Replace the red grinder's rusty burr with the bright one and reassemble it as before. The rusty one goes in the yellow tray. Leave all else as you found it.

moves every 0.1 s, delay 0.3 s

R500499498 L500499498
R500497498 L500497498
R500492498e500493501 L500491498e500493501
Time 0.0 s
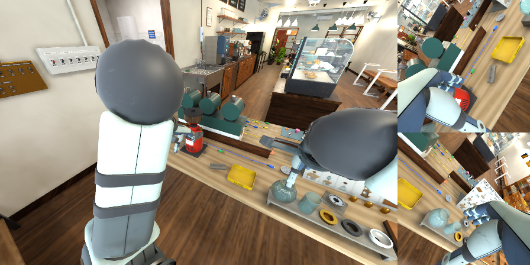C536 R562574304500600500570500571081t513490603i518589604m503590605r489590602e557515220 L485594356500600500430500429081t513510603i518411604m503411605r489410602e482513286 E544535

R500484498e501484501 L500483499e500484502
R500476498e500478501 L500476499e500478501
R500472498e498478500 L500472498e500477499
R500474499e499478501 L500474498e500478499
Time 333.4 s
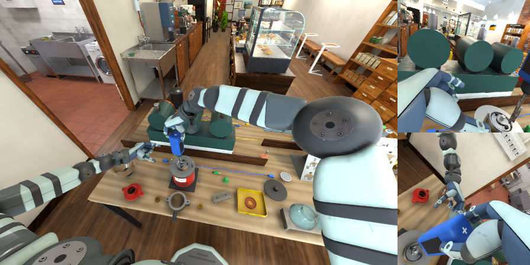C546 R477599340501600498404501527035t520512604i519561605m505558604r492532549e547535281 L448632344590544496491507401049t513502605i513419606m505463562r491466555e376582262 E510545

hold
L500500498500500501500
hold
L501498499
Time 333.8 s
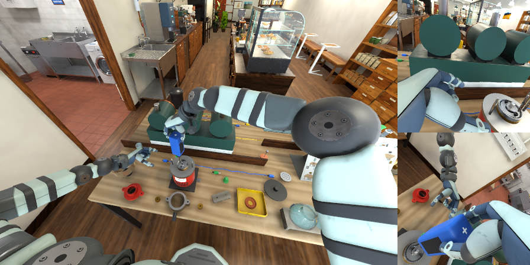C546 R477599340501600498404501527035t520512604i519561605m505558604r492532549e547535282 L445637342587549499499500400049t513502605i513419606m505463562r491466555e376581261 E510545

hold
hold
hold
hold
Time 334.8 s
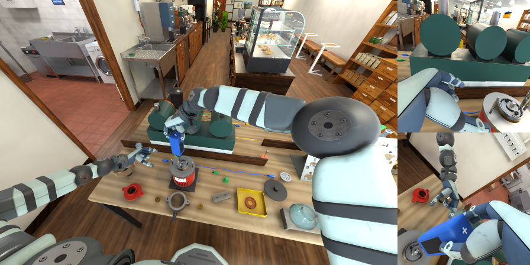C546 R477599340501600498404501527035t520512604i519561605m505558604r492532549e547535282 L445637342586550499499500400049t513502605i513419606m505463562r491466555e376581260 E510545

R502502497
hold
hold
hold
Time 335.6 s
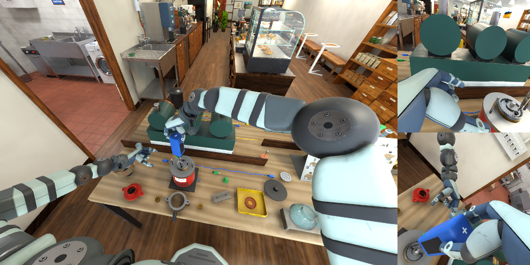C546 R478600340501600498404501527035t520512604i519561605m505558604r492532549e547535282 L445637342586550499499500400049t513502605i513419606m505463562r491466555e376581260 E510545

R502505498
R501507498
R501507498
R501507498
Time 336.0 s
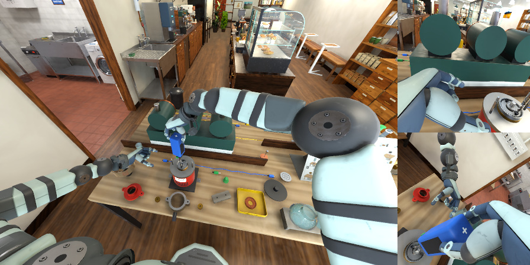C546 R478601339501600498404501527035t520512604i519561605m505558604r492532549e547535282 L445637342586550499499500400049t513502605i513419606m505463562r491466555e376581260 E510545

hold
hold
hold
R502505499
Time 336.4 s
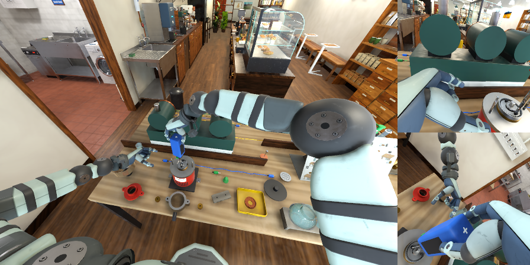C546 R478603340500600498404501527035t520511604i519561605m505558603r492532549e547536283 L445637342586550499499500400049t513502605i513419606m505463562r491466555e376581261 E510545

R502505498
hold
hold
hold
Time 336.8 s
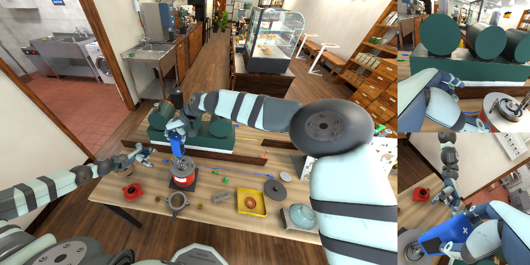C546 R478603340500600498404501527035t520511604i519561605m505558603r492532549e547536283 L445638342586550499499500400049t513502605i513419606m505463562r491466555e376581261 E510545

hold
hold
hold
hold
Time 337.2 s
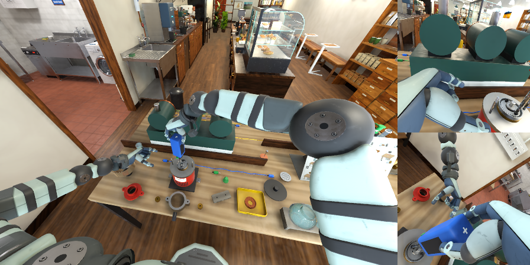C546 R478603340501600498404501527035t520511604i519561605m505558603r492532549e547536283 L445637342586550499499500400049t513502605i513419606m505463562r491466555e376581261 E510545

R501505498
hold
hold
hold
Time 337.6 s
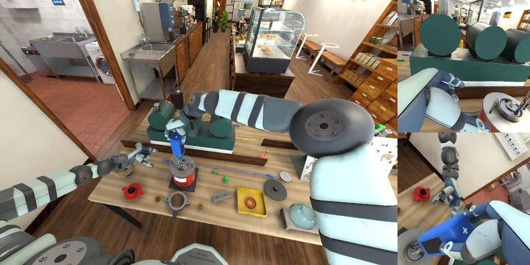C546 R478603340501600498404501527035t520511604i519561605m505558603r492532549e547536283 L445637342586550499499500400049t513502605i513419606m505463562r491466555e376581261 E510545

hold
hold
hold
R501505498
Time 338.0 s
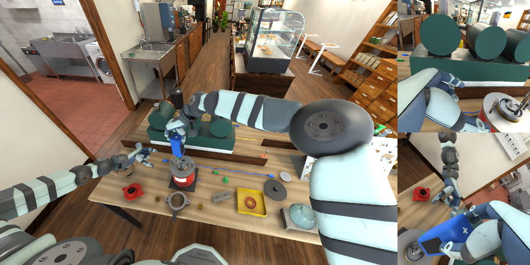C546 R478603340501600498404501527035t520511604i519561605m505558603r492532549e547536283 L445637342586550499499500400049t513502605i513419606m505463562r491466555e376581261 E510545

hold
hold
hold
R502505498
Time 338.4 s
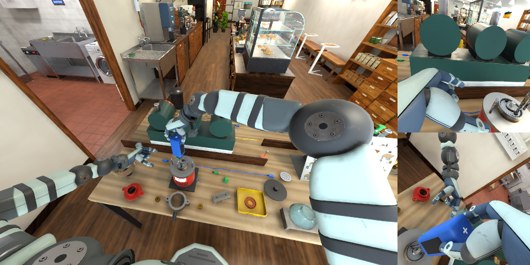C546 R478603340501600498404501527035t520511604i519561605m505558603r492532549e547536283 L445637342586550499499500400049t513502605i513419606m505463562r491466555e376581261 E510545

hold
hold
R501505497
hold
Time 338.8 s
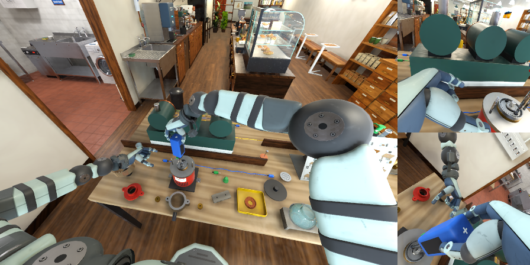C546 R478603340501600498404501527035t520511604i519561605m505558603r492532549e547536283 L445637342586550499499500400049t513502605i513419606m505463562r491466555e376581261 E510545

hold
hold
hold
R502505498
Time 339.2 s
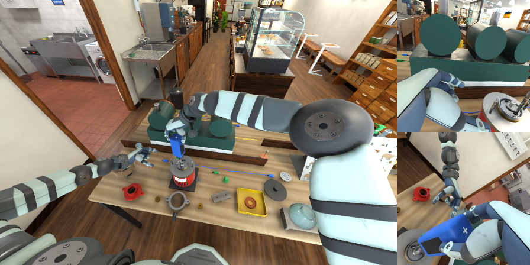C546 R478603340500600498404501527035t520511604i519561605m505558603r492532549e547536283 L445637342586550499499500400049t513502605i513419606m505463562r491466555e376581261 E510545

hold
hold
R501505498
hold
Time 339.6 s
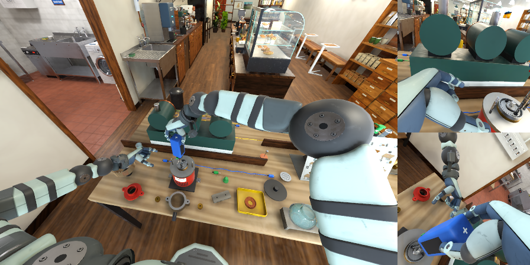C546 R478603340501600498404501527035t520511604i519561605m505558603r492532549e547536283 L445637342586550499499500400049t513502605i513419606m505463562r491466555e376581261 E510545

hold
hold
R502505498
hold
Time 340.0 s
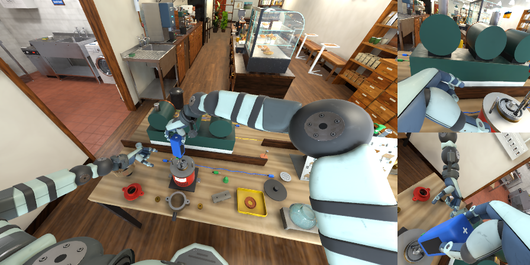C546 R478603340500600498404501527035t520511604i519561605m505558603r492532549e547536283 L445637342586550499499500400049t513502605i513419606m505463562r491466555e376581261 E510545

hold
R501505498
hold
hold
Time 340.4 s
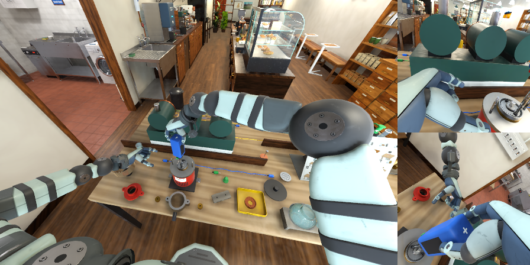C546 R478603340501600498404501527035t520511604i519561605m505558603r492532549e547536283 L445637342586550499499500400049t513502605i513419606m505463562r491466555e376581261 E510545

hold
hold
hold
hold
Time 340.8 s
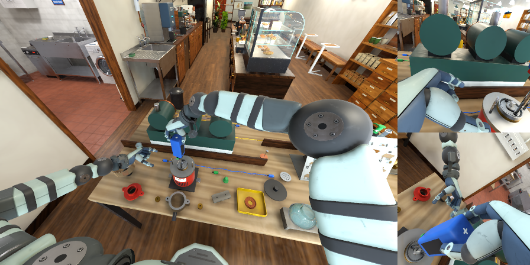C546 R478604340501600498404501527036t518511604i519560605m505558603r492532549e547537283 L445637342586550499499500400049t513502605i513419606m505463562r491466555e376581261 E510545

hold
R502505500
hold
hold
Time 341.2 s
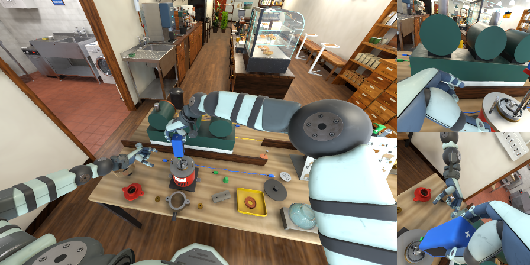C546 R478604340501600498403501526035t506511603i520557604m506560604r492532549e547537283 L445637342586550499499500400049t513502605i513419606m505463562r491466555e376581261 E510545

hold
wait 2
R502503499500498499500
R501501499500493499500
R501499499499490499500
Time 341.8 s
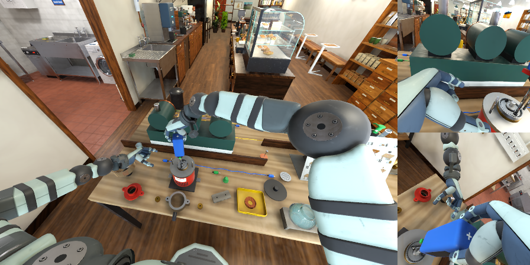C546 R478604340500600498403501525035t502511603i520556604m507560604r492532549e547537284 L445637343586550499499500400049t513502605i513419606m505463562r491466555e376581261 E510545

R501498498499489499500
R501497498500489500500
R500496498501489500500
R500496498501489500500
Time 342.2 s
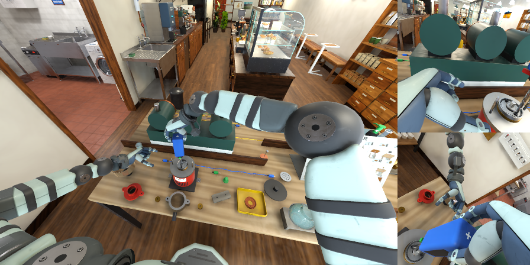C546 R478604340501600498401501515035t505510603i520557604m506560604r492532549e546538284 L445637342586550499499500400049t513502605i513419606m505463562r491466555e376581261 E510545

R500495497500489500500
R501495497500489500500
R501494498500489500500
R501494498501489500500
